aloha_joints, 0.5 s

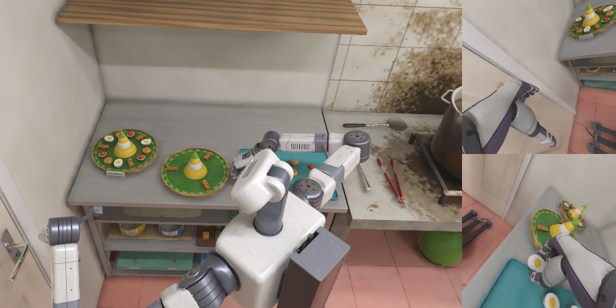R joints 89 90 -102 122 93 -43 -16, 429 -332 65, 0 0 -100, 73 69 0, 17, tips 15 25 124, 16 70 125, 7 43 67, -10 41 60, -22 41 54. L joints 42 68 -10 117 68 -96 29, 491 386 245, 0 0 -100, -100 0 0, 96, tips 15 12 123, 21 -106 124, 4 -106 125, -13 -107 122, -28 -104 102. Torso joints 628. Base. Camera -299 550 1268, 49 -54 -68, -72 -70 4
[0.741, 1.180, -0.176, 2.042, 1.191, -1.684, 0.503, 1.00, 0.015, 0.012, 0.123, 0.021, -0.106, 0.124, 0.004, -0.106, 0.125, -0.013, -0.107, 0.122, -0.028, -0.104, 0.102, 1.548, 1.574, -1.777, 2.123, 1.628, -0.751, -0.285, 0.18, 0.015, 0.025, 0.124, 0.016, 0.070, 0.125, 0.007, 0.043, 0.067, -0.010, 0.041, 0.060, -0.022, 0.041, 0.054, 0.628, 0.000, 0.000, 0.000]

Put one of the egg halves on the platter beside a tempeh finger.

[0.738, 1.182, -0.177, 2.042, 1.192, -1.679, 0.504, 1.00, 0.015, 0.012, 0.123, 0.021, -0.106, 0.124, 0.004, -0.106, 0.125, -0.013, -0.107, 0.122, -0.028, -0.104, 0.102, 1.637, 1.211, -1.825, 2.013, 1.473, -0.743, 0.069, 0.02, 0.016, 0.029, 0.123, 0.016, 0.065, 0.124, 0.007, 0.044, 0.066, -0.010, 0.042, 0.059, -0.021, 0.041, 0.054, 0.629, 0.000, 0.000, 0.000]
